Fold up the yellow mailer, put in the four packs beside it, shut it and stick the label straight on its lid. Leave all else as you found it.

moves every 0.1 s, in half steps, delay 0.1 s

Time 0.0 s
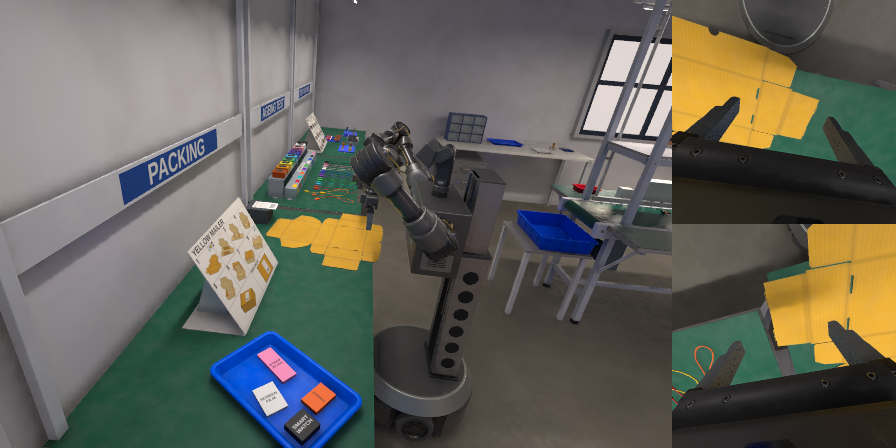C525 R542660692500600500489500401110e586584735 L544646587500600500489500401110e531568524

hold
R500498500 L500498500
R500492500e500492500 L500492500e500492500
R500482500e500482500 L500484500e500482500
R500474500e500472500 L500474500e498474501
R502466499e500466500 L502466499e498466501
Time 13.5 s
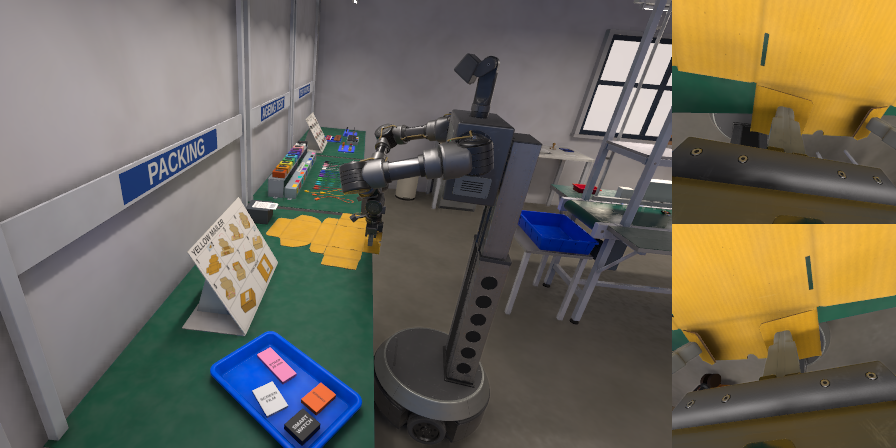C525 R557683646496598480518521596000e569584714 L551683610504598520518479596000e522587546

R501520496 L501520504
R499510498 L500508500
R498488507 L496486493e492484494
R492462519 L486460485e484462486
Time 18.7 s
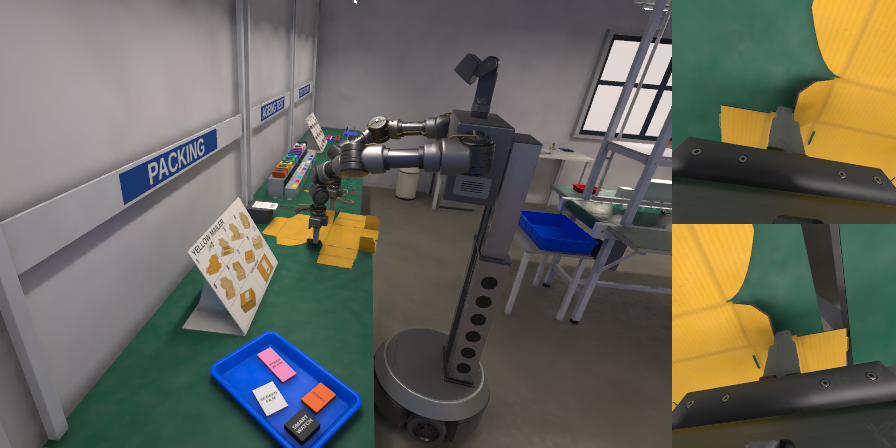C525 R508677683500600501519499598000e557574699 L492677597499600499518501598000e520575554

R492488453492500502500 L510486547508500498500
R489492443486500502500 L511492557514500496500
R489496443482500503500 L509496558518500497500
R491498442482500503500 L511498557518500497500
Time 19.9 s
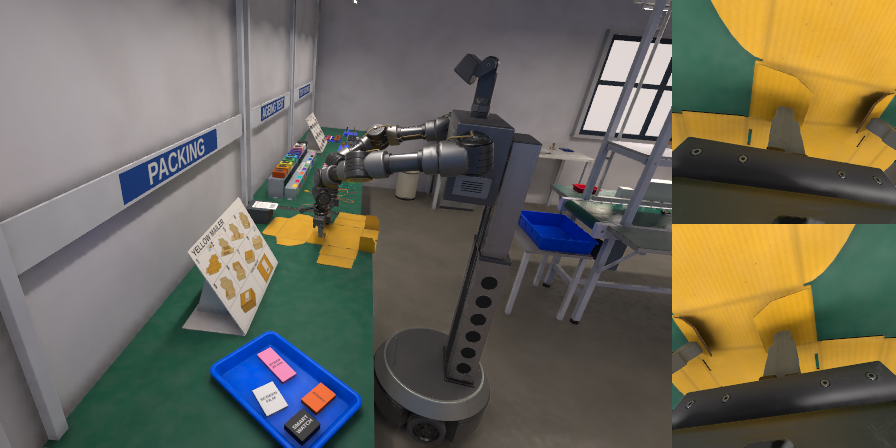C525 R503683658496598479518521596000e555581692 L496683622504598520518479596000e526583564

R499522496 L501520504
R499510498
R502488499 L502488499
R505462503e501462527 L503462495
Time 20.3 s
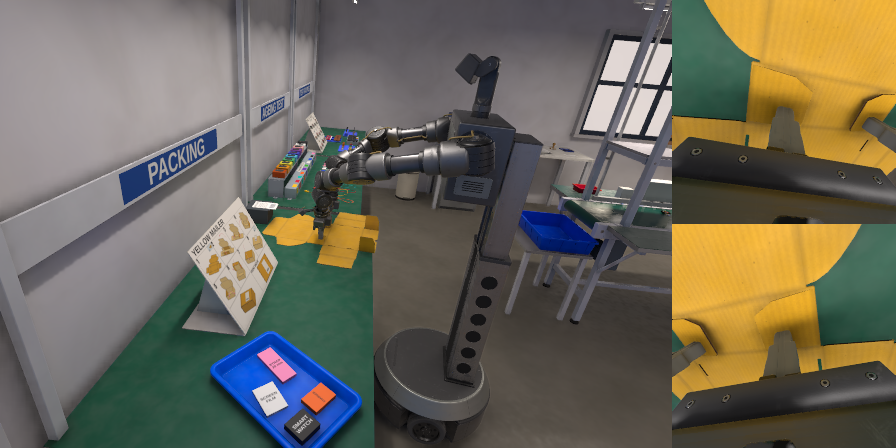C525 R503685657496598480518521596000e555584689 L497685622503598520518479596000e528586567

R510430506 L506430490
R521418501499504498540 L521416484500498500540
R537442474496524493540 L546436478498480499540
R545474443495550487540 L567462470495460497540e479480435
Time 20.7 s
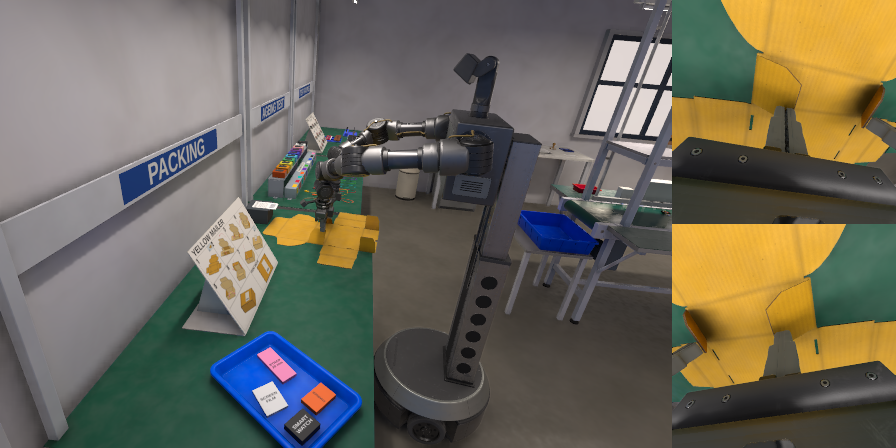C525 R506673657496598479521521596000e556575696 L499672620503598520516480597009e523577559

R546498430491572480540 L574482466492440494540e487500443
R543502429490584476540 L572484467492426492540e492506461
R542500433487592474540 L572486469490418492539e497512474
R543500435488592476540 L569484472490418492500e500512484
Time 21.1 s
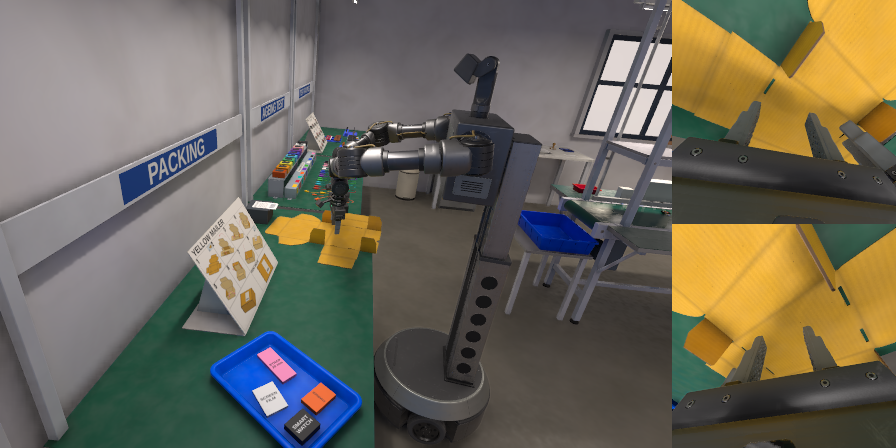C525 R514671644498597475566520572057e558578699 L513668614499599516474484595067e519575548

R541508437487594474540 L569486472490416492500e501508496
R536518441489592474528 L567486472490416492500e499484513
R524536448490584476500 L567488470490416492500e498466523
R511550462491574480500 L567486470490418492500e498460525
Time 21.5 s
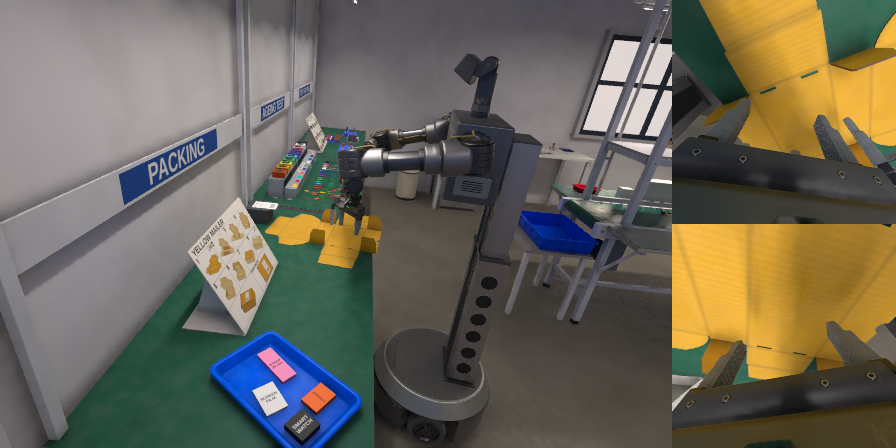C525 R522674632496595469598509517106e561588699 L527665608496600508426492566084e519576547

R504556474492554486500 L570488469490424492500e500464525
R500550484496536491500 L571492471492432492500e502472524
R500536492 L564506477495456495500e503492518
R501524496500506500500 L551518482497480497500
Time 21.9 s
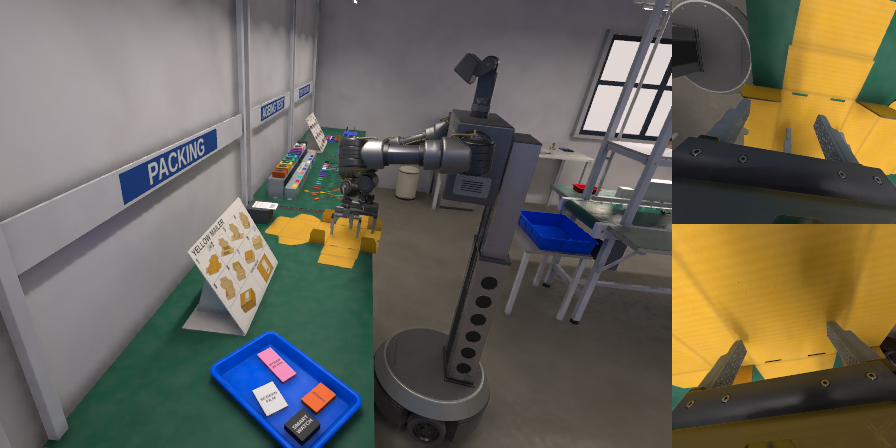C525 R523684627494594467598500482106e564598695 L540663602499600501403498523084e519569551

R499518498 L533516491
R500522500
R501526502
R501534502
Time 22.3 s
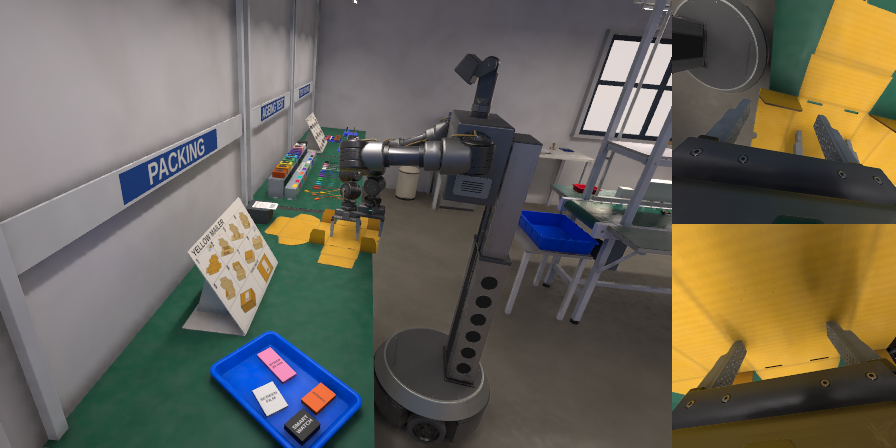C525 R523686627493594466598500481106e564601694 L547665601499600500402499519084e520571553

R501536502
hold
hold
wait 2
L492502502
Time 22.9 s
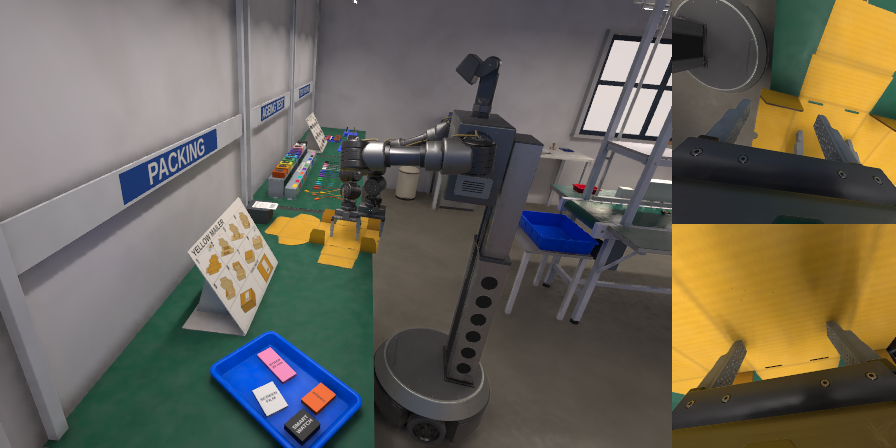C525 R523686627493594466598500481106e564601694 L547665601499600500402499519084e520571553

L488502503
hold
hold
L494502500
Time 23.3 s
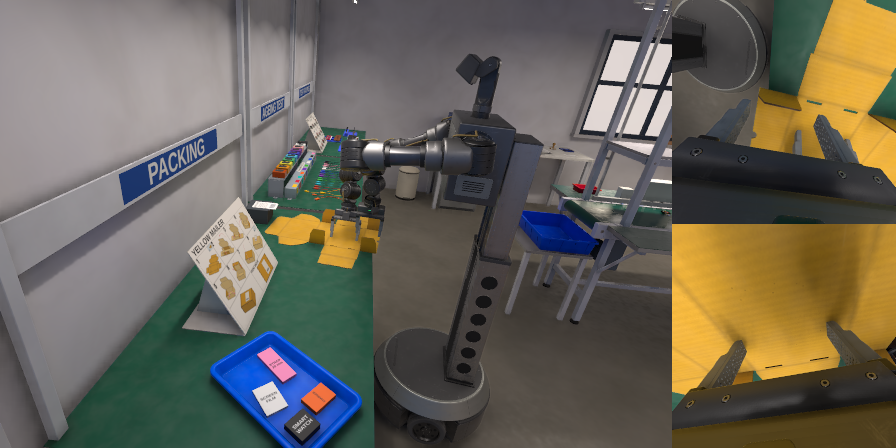C525 R523686627493594466598500481106e564601694 L546665601499600500402499519084e520571553

hold
hold
R501524502
R502514501 L496502501
R509512496500498500500 L508502498
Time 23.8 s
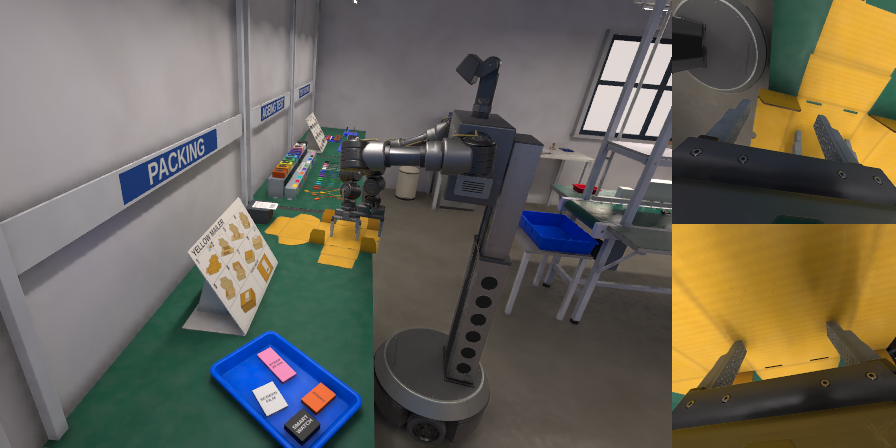C525 R523686627493594466598500481106e564601694 L546665601499600500402499519084e520571552

R516512492500496500500 L521500494
R524512488 L530498490e502498508
R524514488500496500500 L528500489e501488510
R516524492 L515500494500498500500e503494510
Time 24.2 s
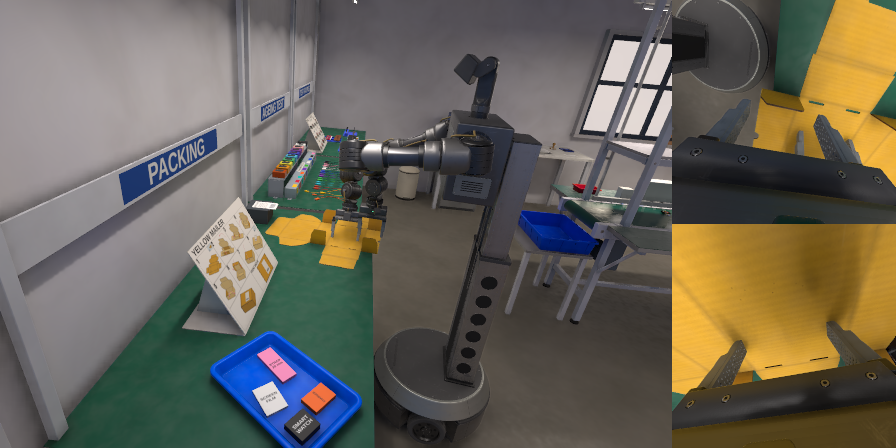C525 R525686625494594466598500482106e565601694 L550665599499600500402499519084e520570554

R509534496 Le501498504
R506536498502498499500 L500502500
hold
hold
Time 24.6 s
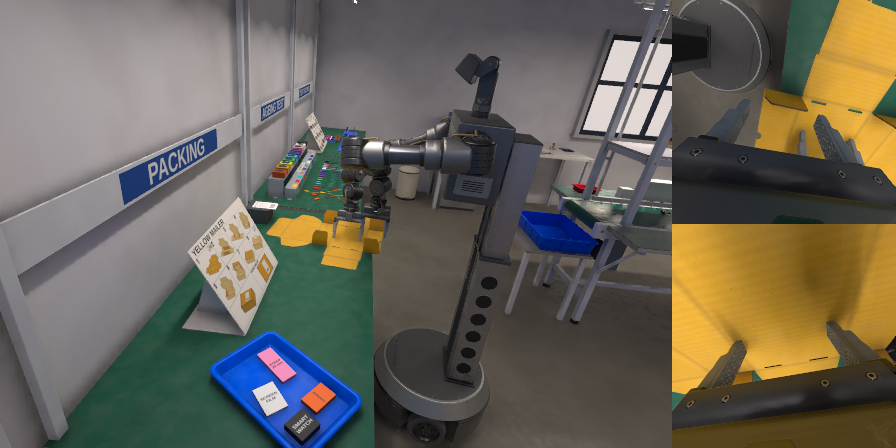C525 R526686625494594465599500483106e565602694 L552665599499600500402499518084e520570554

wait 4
L496502501
hold
hold
L492526500
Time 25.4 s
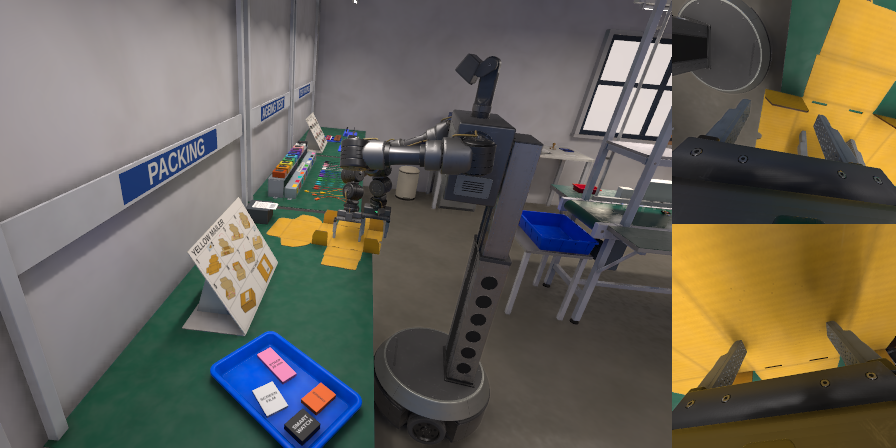C525 R526686625494594466599500483106e565602694 L552665599499600500402499518084e520570554

L488550501
L488566501500502500500
L490566501
L488544501
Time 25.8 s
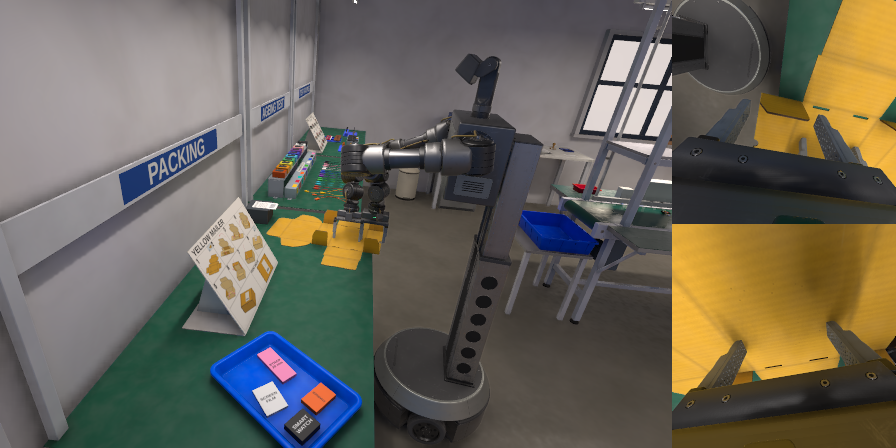C525 R526686625494594466599500483106e565602694 L551673599499600500402499519084e521576554

L480516503
L474494505
L474486505
L472478505
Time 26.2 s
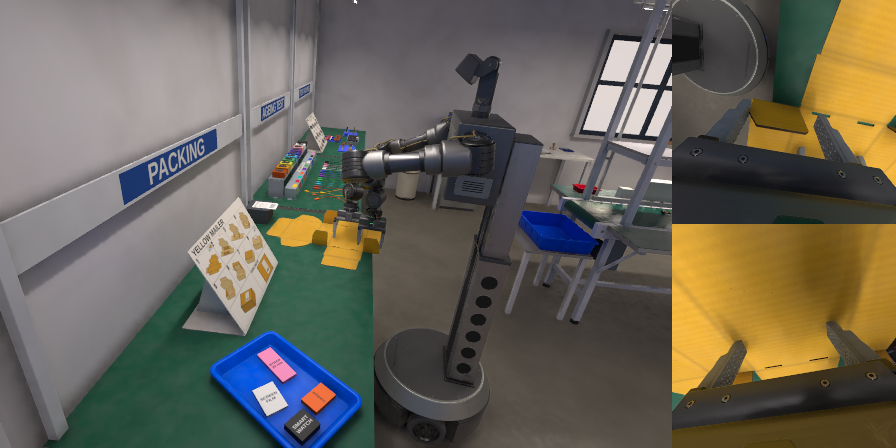C525 R526686625494594466599500483106e565602694 L548678599499600500402499519084e521580553

L469474506
L460474506e493466498
L454474508
L448478507
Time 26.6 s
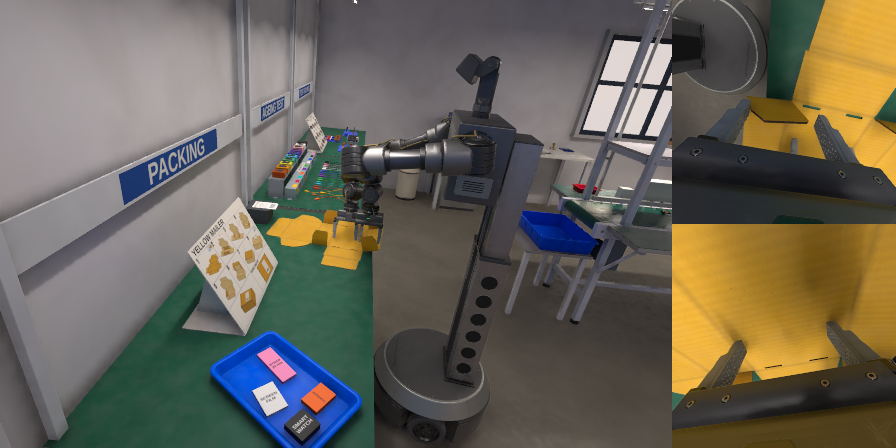C525 R526686625494594466599500483106e565601694 L545673600501600500402501520085e520575552

L444482508
L442490509
L441496511
L441504511
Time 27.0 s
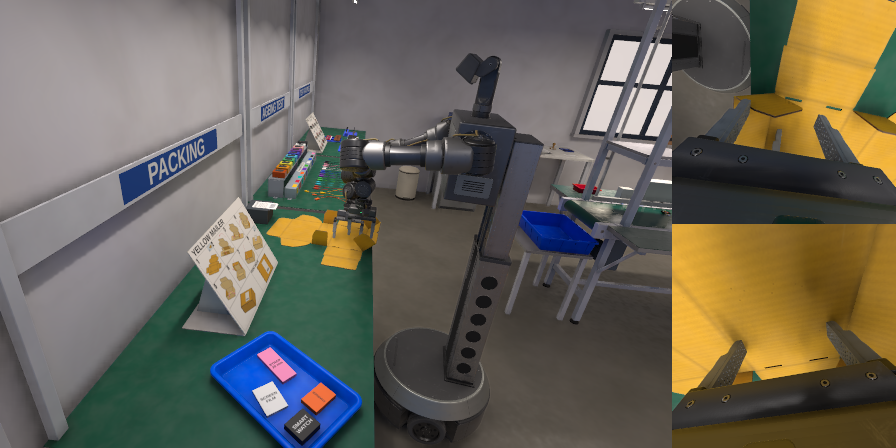C525 R526686625494594466599500483106e565601694 L537668602501600500402501519085e519570551

L445510510
L448516507
L452520506
L462522506
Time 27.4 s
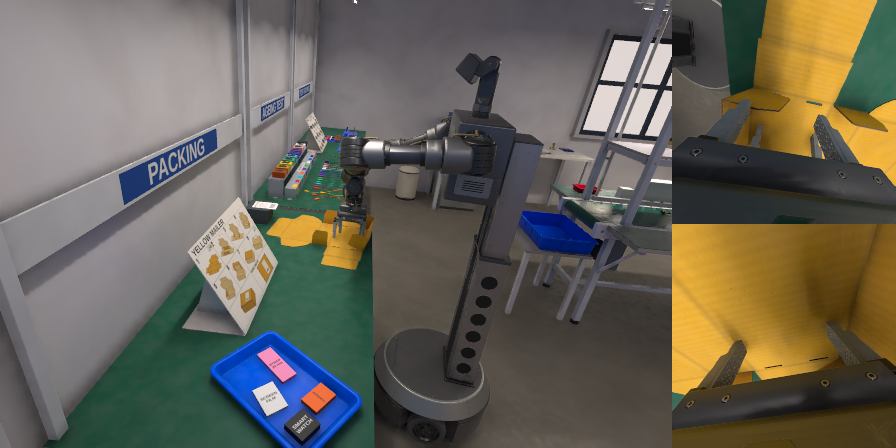C525 R526686625494594466599500483106e565601694 L527668604501600500402501519084e519569551

L470522506
L482526503
R506530498500498500474 L490528501
R506510498 L498526501
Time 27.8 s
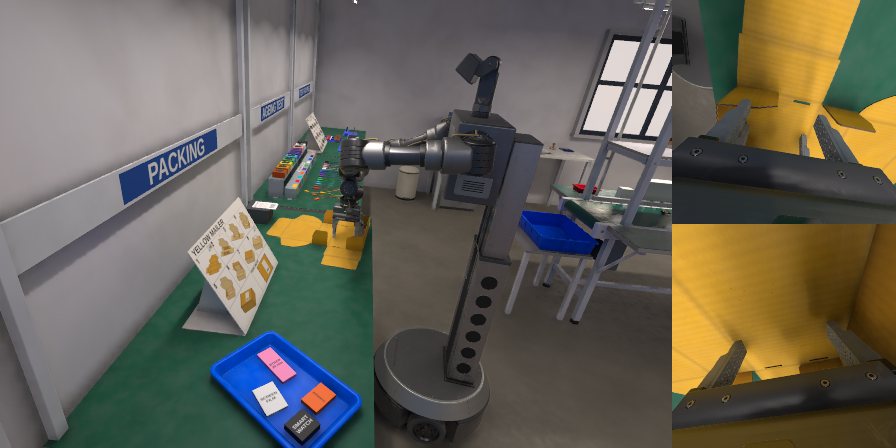C525 R526686625494594466599500483106e565601694 L521670605500600500402500519084e519570552

R508480498
R510438497500498494500
R506400498498502486500e474440513
R519396501496504478500e474436511
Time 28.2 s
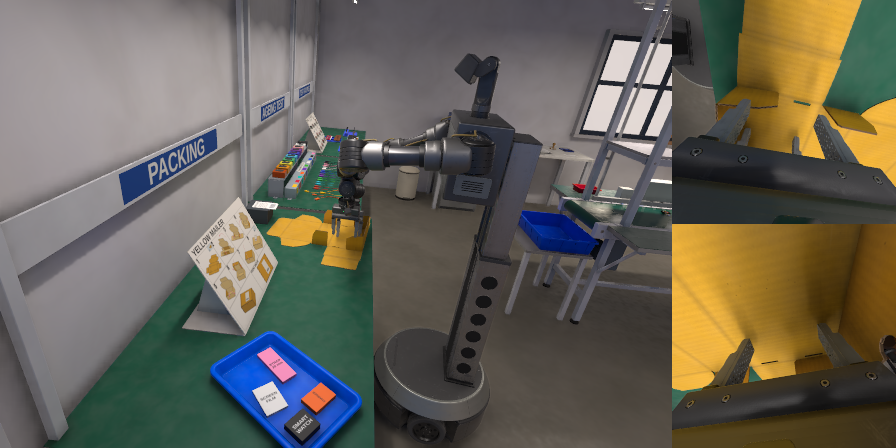C525 R527681624495594466599499483080e564599695 L522670605503600500402503519084e519571552

R533408502496504476500
R552440501497502482500
R562478500
R552532501
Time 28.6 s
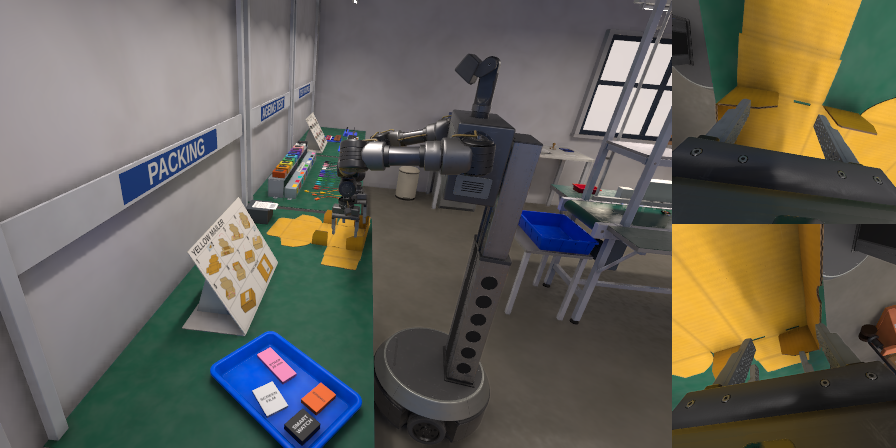C525 R535663624507593464597486481080e563590700 L522670605503600500402503519084e519571552

R529572499499500498500
R506590500
R490588501
R486568502
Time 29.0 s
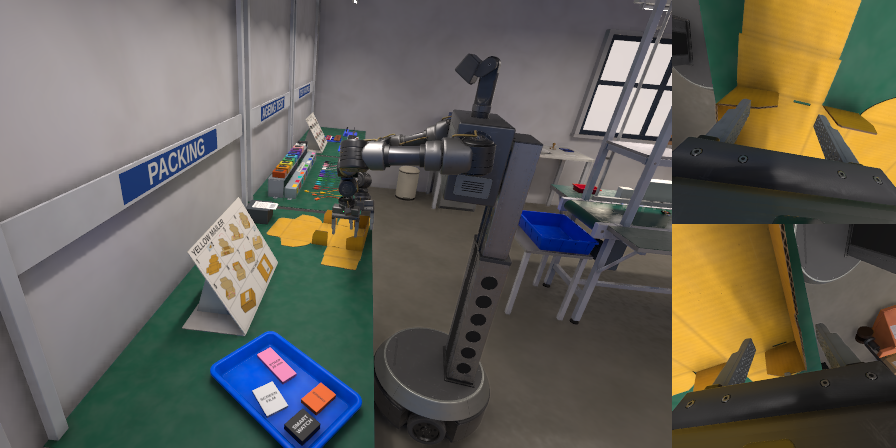C525 R541673624507593464597485481080e566597700 L522670605503600500402503519084e519571552

R488548503
R492532502
R496528501
R498526501
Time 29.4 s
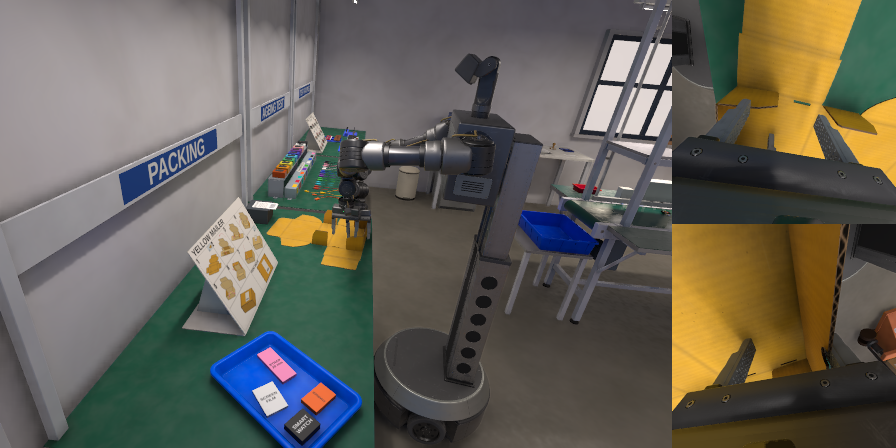C525 R539684624508593464597485481080e567602697 L522670605503600500402503519084e519571552

R498534501 L496518499
R498534501 L490496501
L476472504e496468501
L442458509
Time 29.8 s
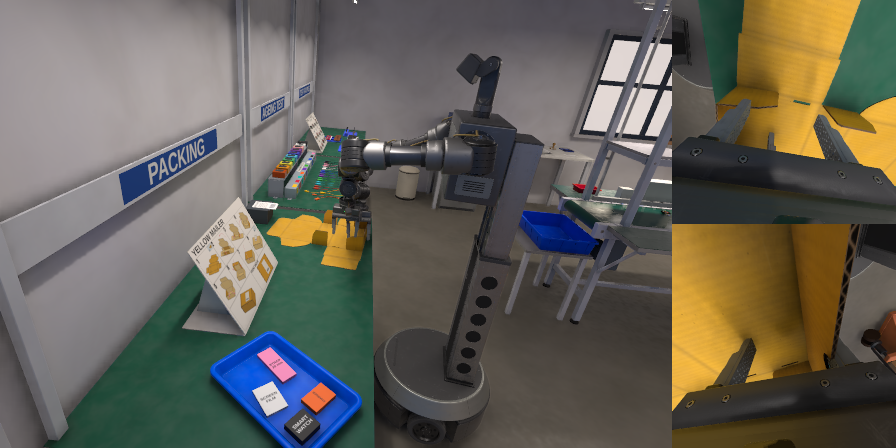C525 R539685624504593464597488481079e568603697 L522670605501600500402501520084e519571552

L417460514
L402480513
L404498513
L420516511
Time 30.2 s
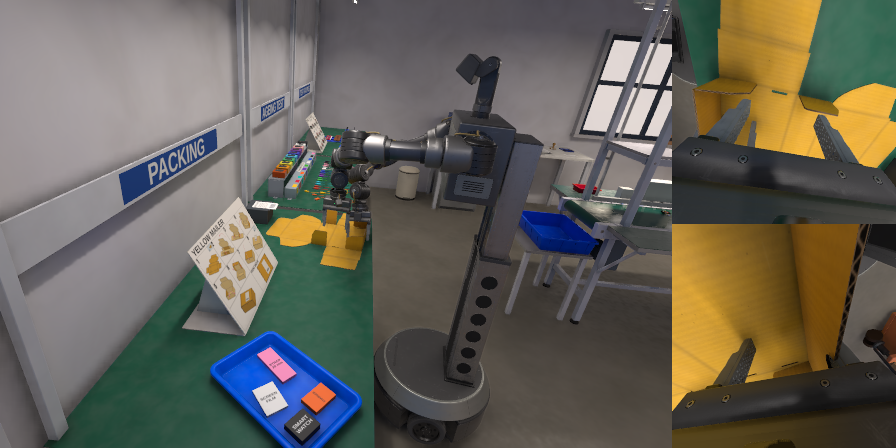C525 R538685624503593464598490480080e568603698 L508662607499600500402499519084e519564554

L441522511
L467520507
L484510502
hold
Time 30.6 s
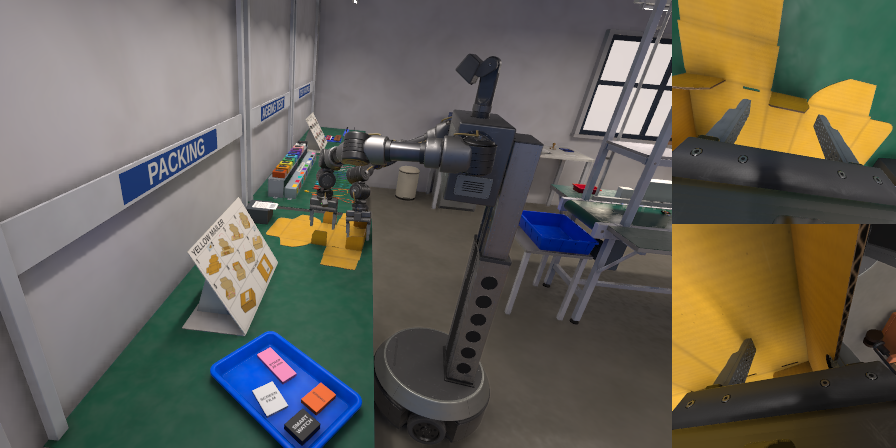C525 R538685624503593464598490480080e568603698 L497665608499600500402499519084e521567560

hold
hold
L494506502
L492508502
L492510502
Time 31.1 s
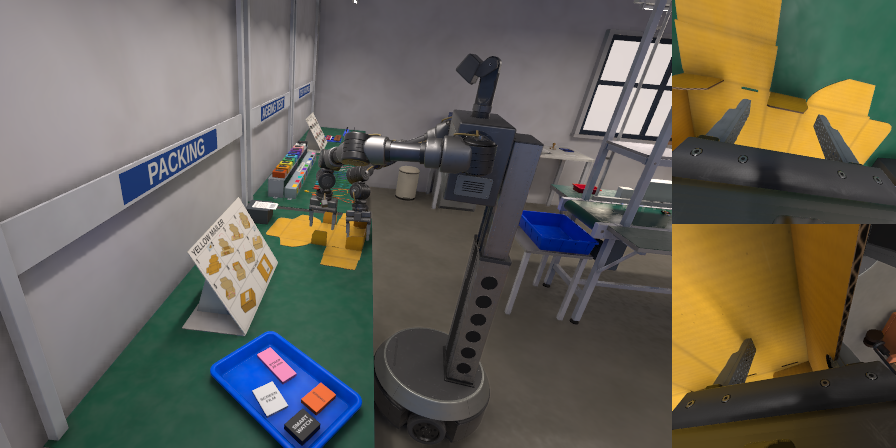C525 R538685624503593464598490480080e568603698 L497665608499600500402499519084e521567560

L494508502499500498500
hold
hold
R508522500 L496504499
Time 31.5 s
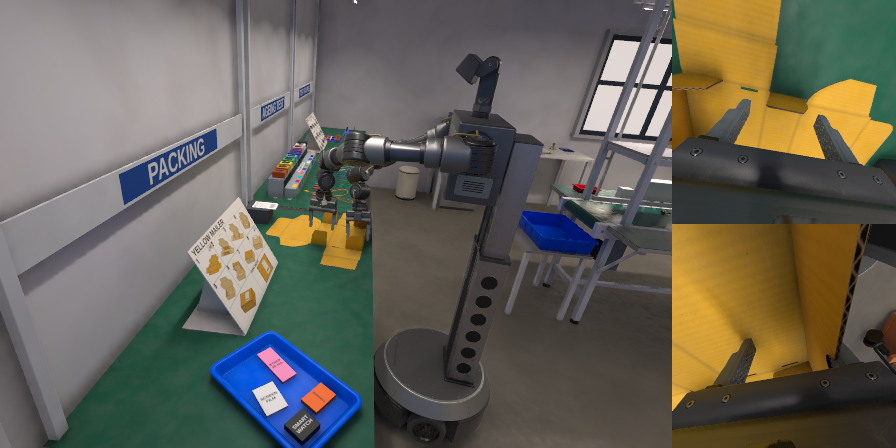C525 R538685624503593464598490480080e568603698 L497665609499600500402499519084e522568561

R512516499 L498504501
R518514497 L502504499
R524516496 L506502498
R524522496 L508500498
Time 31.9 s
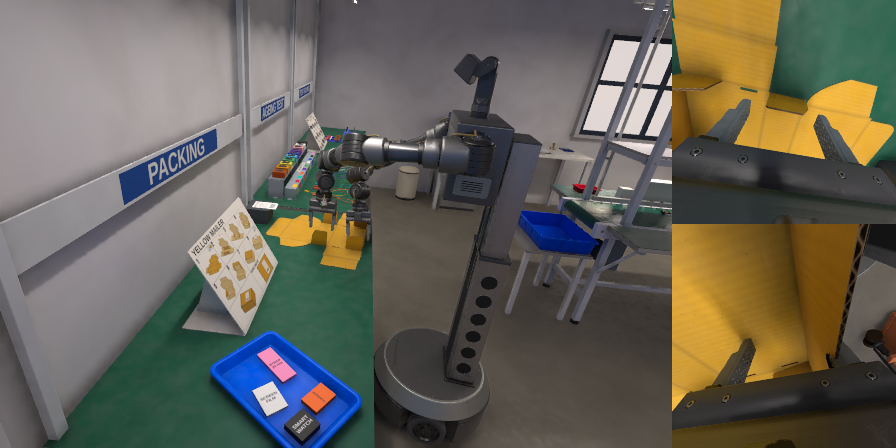C525 R539685624503593464597489480081e568604698 L497666608500600500402500519084e521567560

R516530498 L506500498
R512532499 L502502499
hold
hold
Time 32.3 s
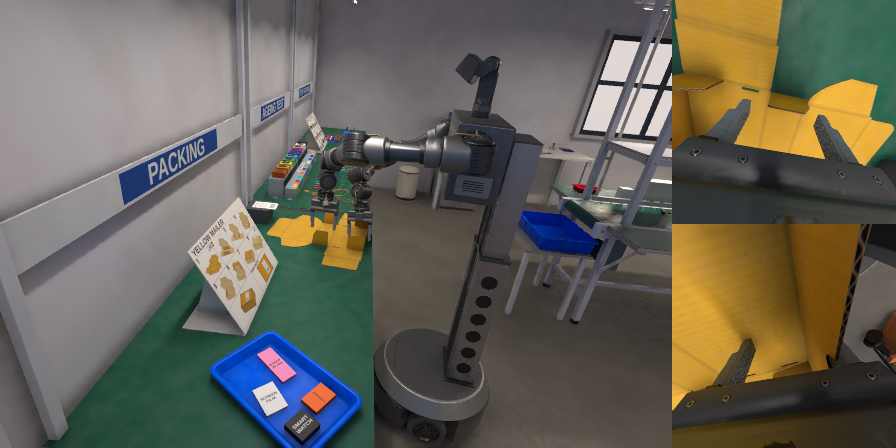C525 R540685624502593464598490480080e569604698 L498665608499600500402499519084e521567559

hold
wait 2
L496502501
L498500501
hold
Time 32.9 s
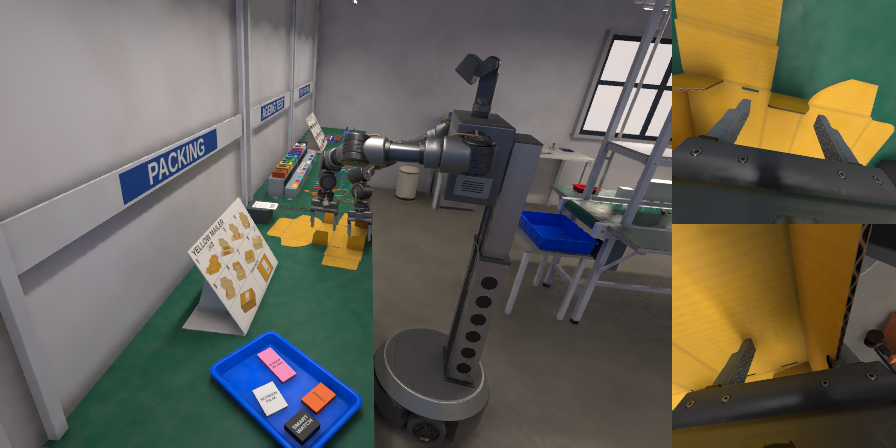C525 R540685624502593464598491480080e569604699 L498665608500600500402500519084e521567559

hold
hold
L489526499
L484550500
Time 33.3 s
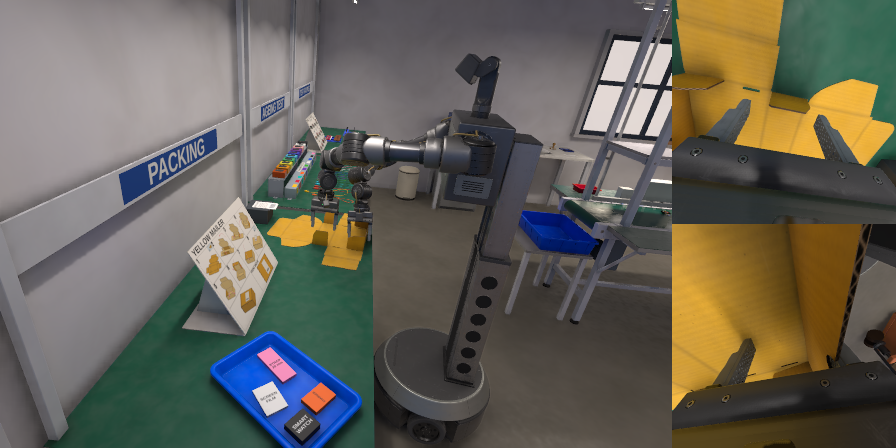C525 R540685624502593464598491480080e569604699 L498665608499600500402499519084e521567559

L488570501
L492568502
L504546499
L512518499
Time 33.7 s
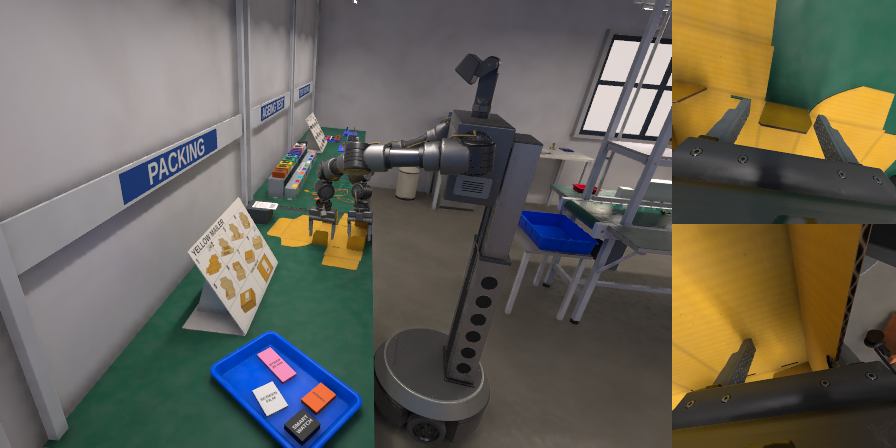C525 R540685624502593464598491480080e569604699 L497677608500600500402500519084e523575563

L517496495e490488486
L519486495e489480482
L524480496e489476482
L526478495
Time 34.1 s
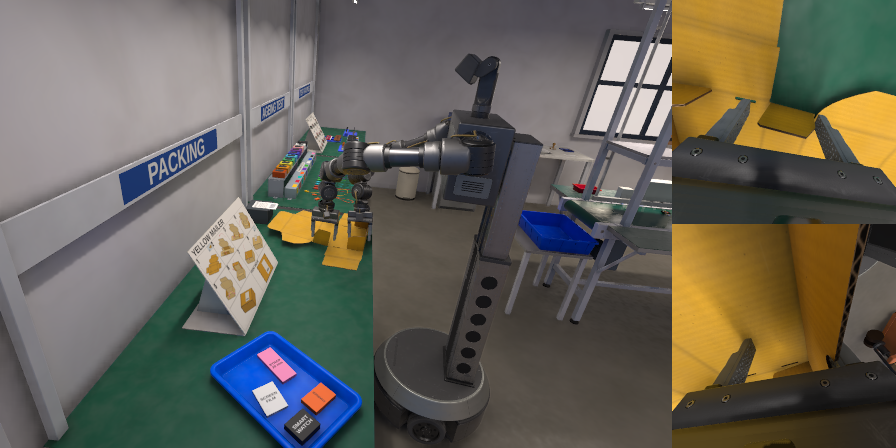C525 R540685624502593464598491481080e569604699 L500676607498600500402498519085e522575560

L531476494
L537478492
L544480493
L547486492
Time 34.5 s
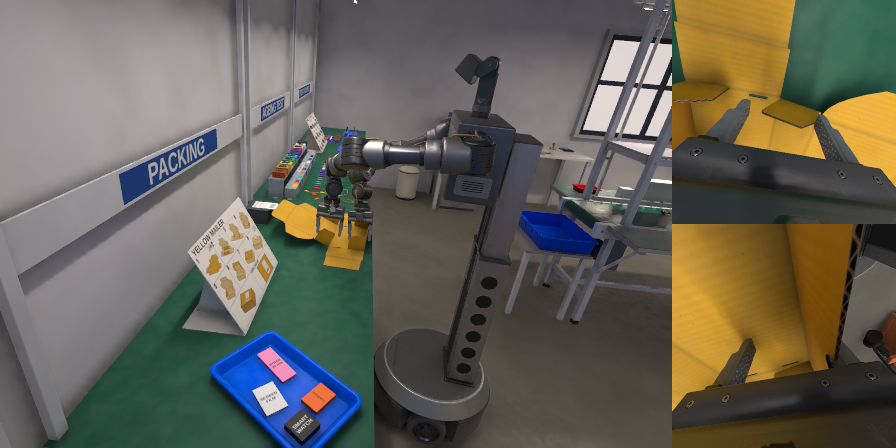C525 R540685624502593464598490481080e569604699 L505670606498600501402497519085e520570556

L549492491
L549498489498500494491
L547504490
L543512491
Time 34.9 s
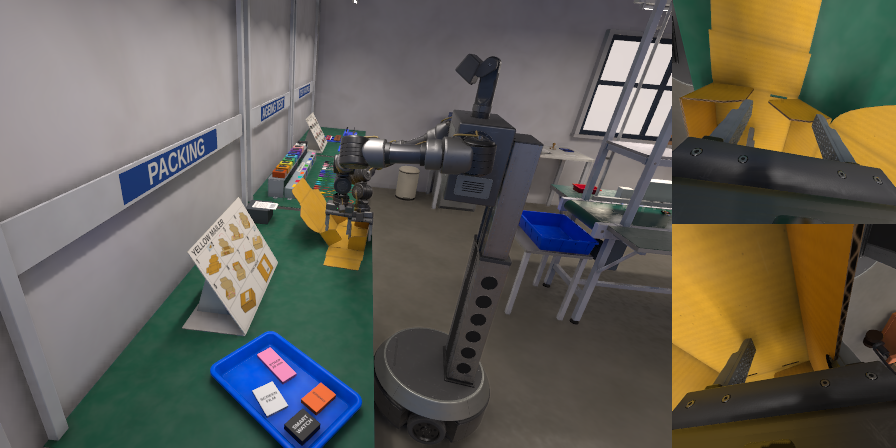C525 R540685624502593464598491481080e569604699 L516667604497600501402497519076e519568551

L539518492
L535522493
L529524492
L521526494
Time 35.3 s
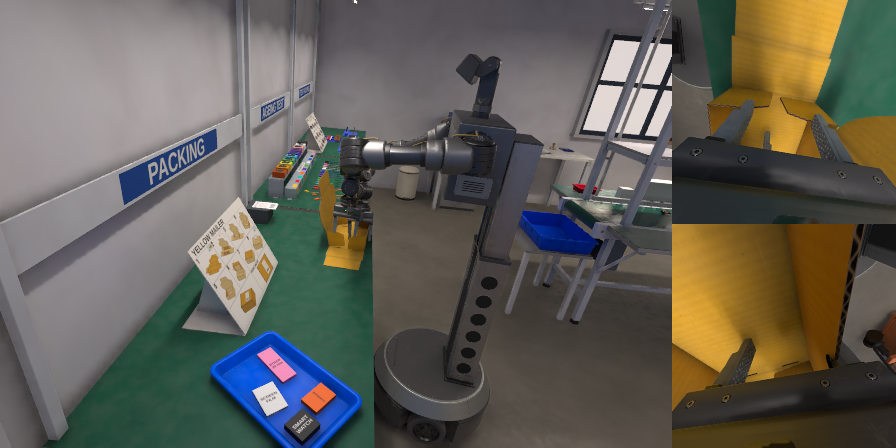C525 R540685624502593464598491481080e569604699 L522668603498600501402498519076e519569551

L511524495
L507528496
L506532500
R508528500 L507536504
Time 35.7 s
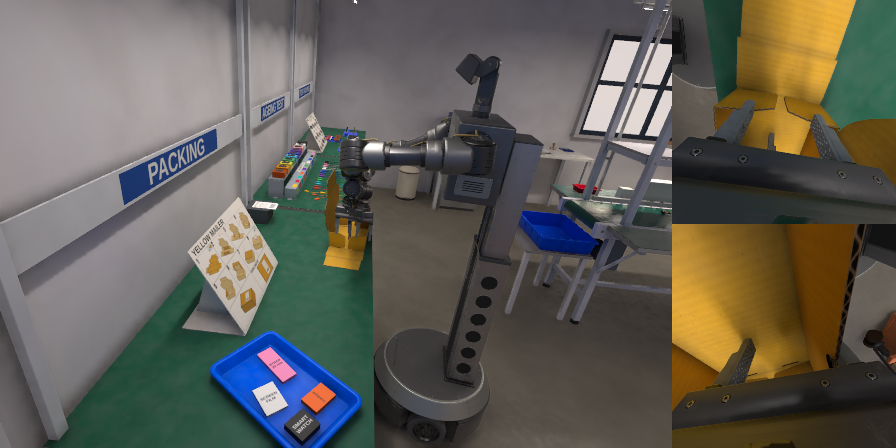C525 R540685624502593464598491481080e569604699 L524669603498600501402498519074e519570550

R508518500
R508506500498500486510
R512492499e491488496
R514474498
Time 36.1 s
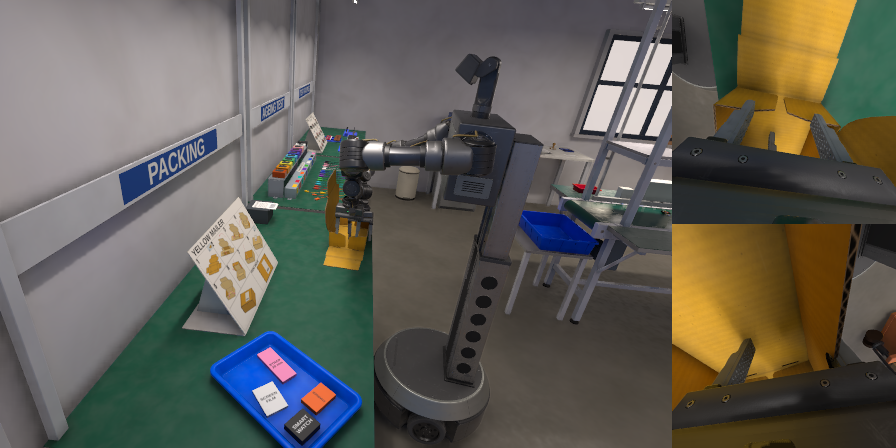C525 R541685624503593464597489480081e569604699 L524669604498600501402498519074e519570551

R508448498
R499428504
R497408519
R495402543e491424546
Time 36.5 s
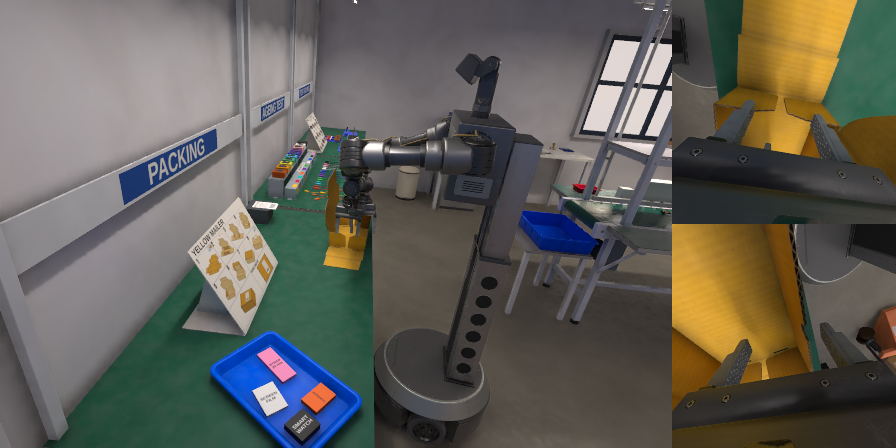C525 R543673624506593463597486481091e567599700 L524669604499600501402499519074e519570551

R495428582e510422568
R497470616502496499460e536442584
R500496632503476503460
R497502631506452509460
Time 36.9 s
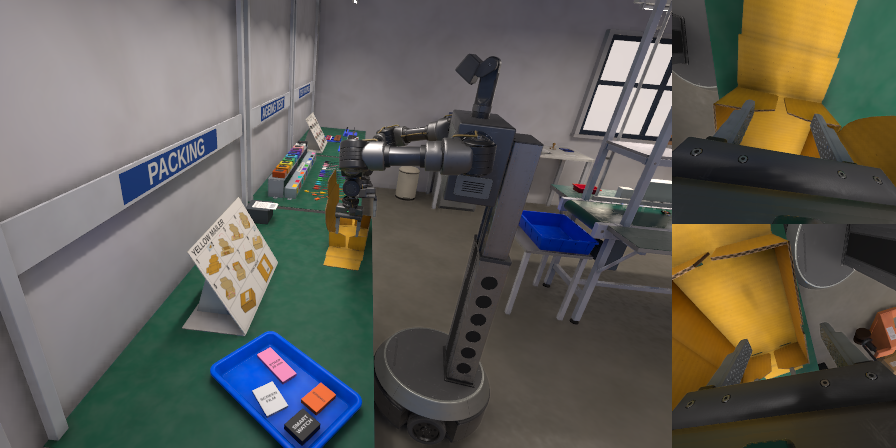C525 R543661641507593465597486483085e569586713 L524669604499600501402499519074e519570551

R495502623510434514460e518450539
R495504615512424515460e510440529
R495510609513418517460e506444521
R494518605513416519460
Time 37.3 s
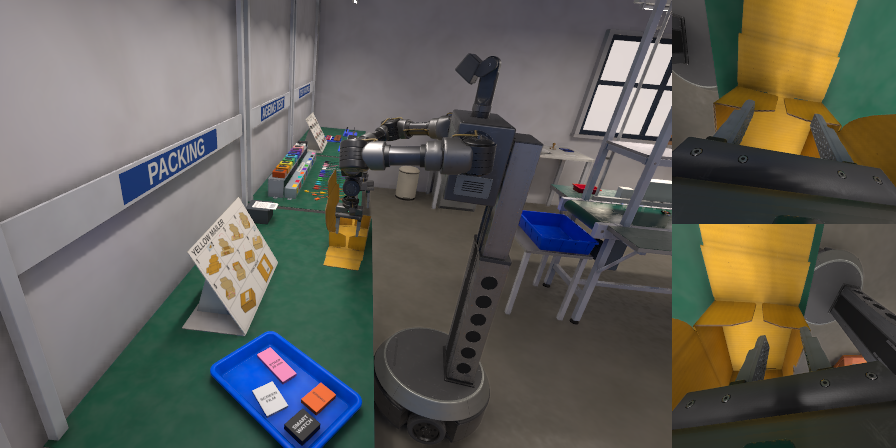C525 R543662667512597477594497534028e575574723 L524669604499600501402499519074e519570551

R493530601513414519473
R493540599513414519500
R492548597513416517500
R491552600513418517500
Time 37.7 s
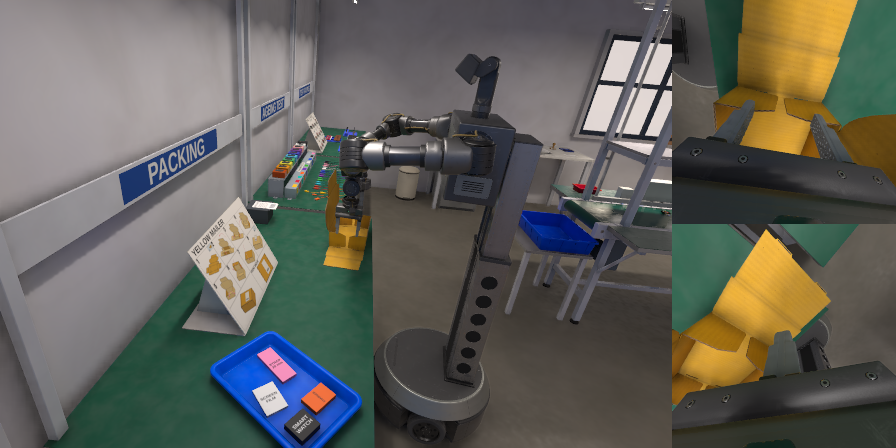C525 R543667685509599490565502576000e577571726 L524669604499600501402499519074e519570551

R491556593510426516500
R492558581508438514500
R495560551506460509500
R494558526503482505500
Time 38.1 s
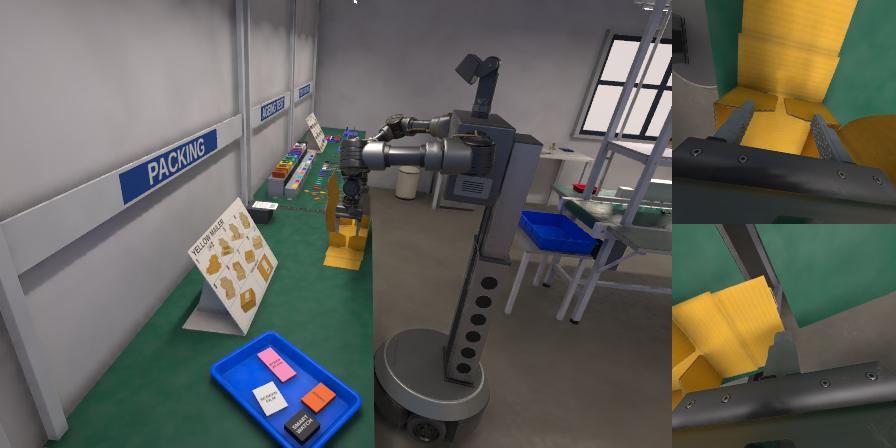C525 R542678702501600499524501597000e582574730 L524669604499600501402499519074e519570551

R496538507
R495516503
hold
hold
hold
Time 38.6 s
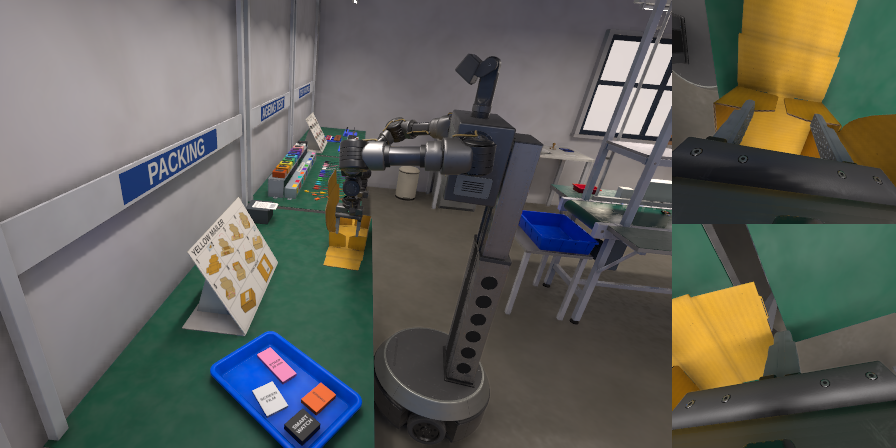C525 R542684704499600500520500598000e583578730 L524669604499600501402499519074e519570551

hold
R496504499
R494504500
R492506500
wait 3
R492514500500496500500
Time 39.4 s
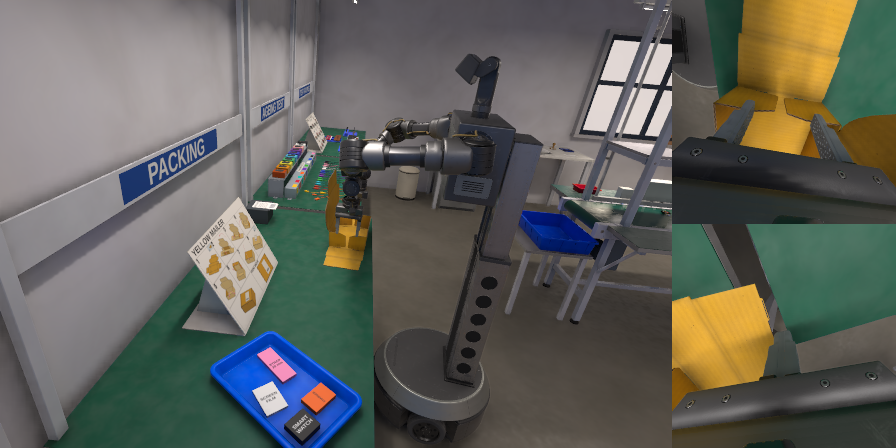C525 R542685704499600500520500598000e583578729 L524669604499600501402499519074e519570551

R489524499500494500500
R490522492
R491510488
R493494489496500499500
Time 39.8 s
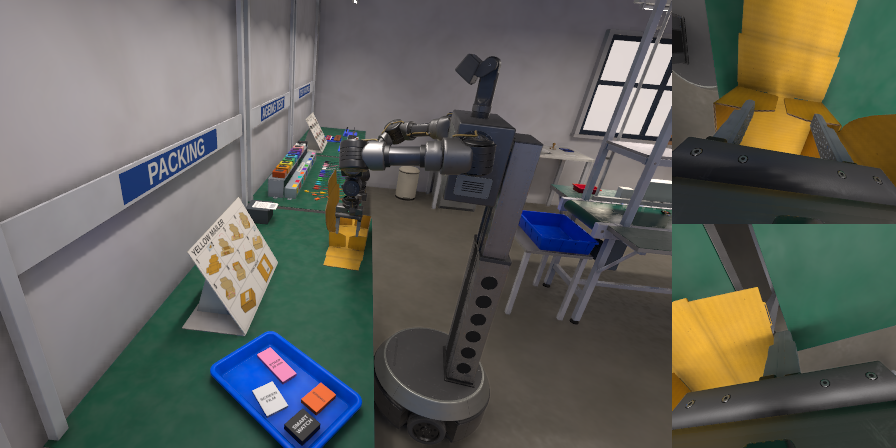C525 R540687703499600500517500599000e581580727 L524669604499600501402499519074e519570551

R496484491492500500500
R495472487480500503500
R493466483468500504500
R491462475460498506500
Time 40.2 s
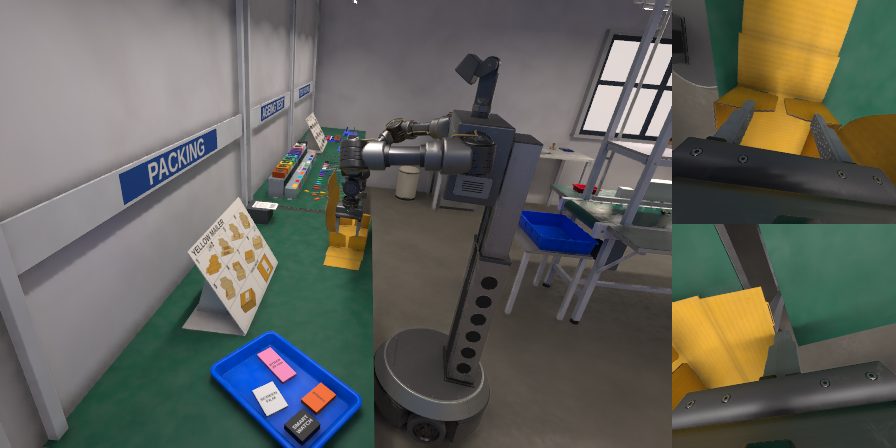C525 R540683702498599489518511598000e586578732 L524669604499600501402499519074e519570551

R489464466456498507500
R488472454456498507500
R485484444460500506500
R486498438474500503500
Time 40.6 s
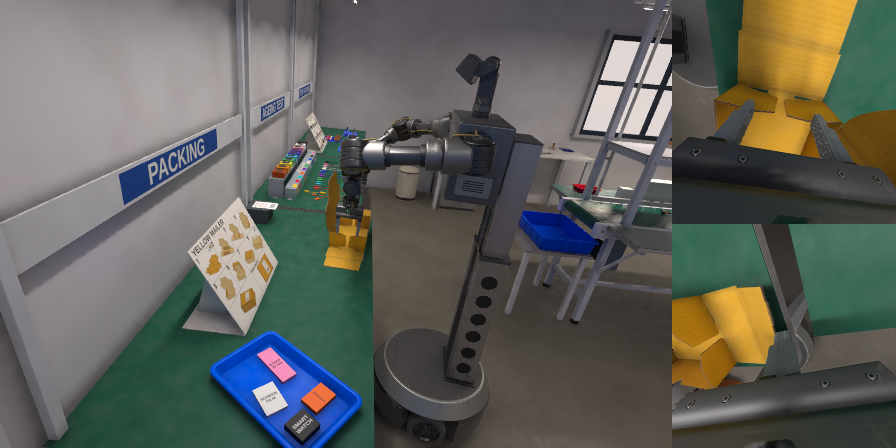C525 R539677697493594466516535592000e592577736 L524669604499600501402499519075e519570551

R485510444490500501500
R486522456502500499500
R490532470512500499500
R492516479521500501500
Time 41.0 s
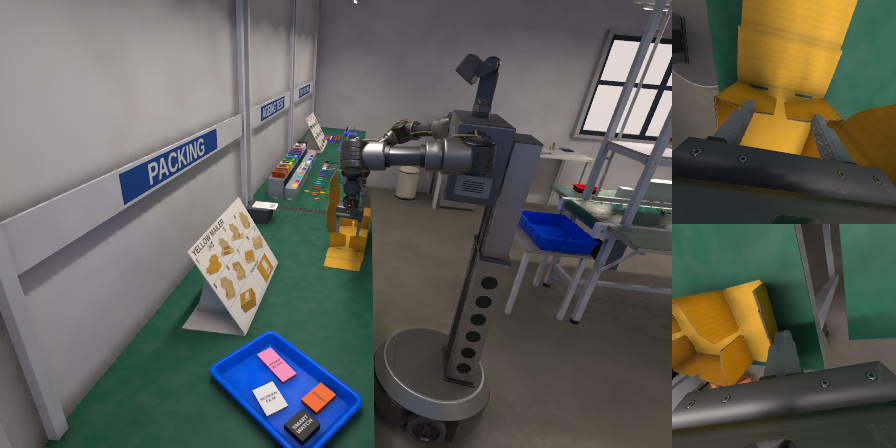C525 R537678687492592460515540590000e591580734 L524669604499600501402499519075e519571551

R494498479528500505515
R497482480537502509500
R495466483540502512535
R492452479538504519500e467464484 L500534492
